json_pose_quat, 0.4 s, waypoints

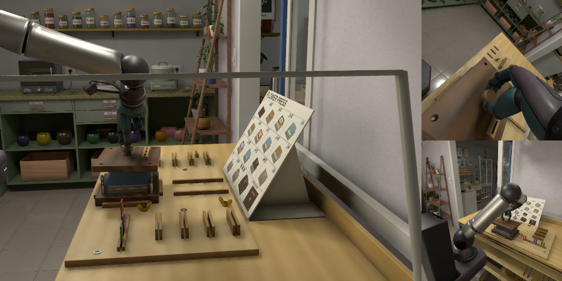R 512 -4 146, 1 0 -100, -17 99 0, 22, tips 15 28 124, 24 64 125, 7 66 125, -11 43 56, -22 41 51. Base. Camera 616 -1172 427, 10 97 -23, 99 -11 -1
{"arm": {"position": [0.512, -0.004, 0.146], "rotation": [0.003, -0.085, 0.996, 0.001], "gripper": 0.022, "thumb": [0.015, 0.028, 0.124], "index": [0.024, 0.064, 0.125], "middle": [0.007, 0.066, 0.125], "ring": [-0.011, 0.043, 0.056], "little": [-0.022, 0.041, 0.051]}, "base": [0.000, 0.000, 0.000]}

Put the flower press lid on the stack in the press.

{"arm": {"position": [0.510, -0.003, 0.145], "rotation": [0.000, -0.098, 0.995, 0.004], "gripper": 0.007, "thumb": [0.020, 0.063, 0.109], "index": [0.022, 0.047, 0.119], "middle": [0.006, 0.048, 0.117], "ring": [-0.011, 0.043, 0.055], "little": [-0.021, 0.040, 0.052]}}
